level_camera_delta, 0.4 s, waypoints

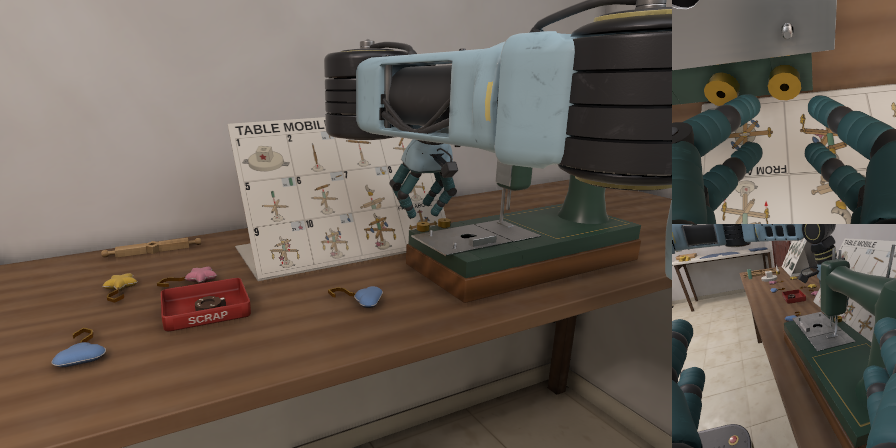R 631 105 782, -99 7 -14, -14 9 99, 112, tips 19 -66 131, 19 66 131, -19 66 131, -19 -66 131. L 150 255 871, -7 97 25, -96 0 -26, 29, tips 18 23 131, 19 -23 131, -19 -23 131, -19 23 131. Camera 370, -1 31 95, 100 2 0

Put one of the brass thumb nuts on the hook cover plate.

R500500500500500500500 L499519500500500500499t500498500i500502500m500502500r500498500
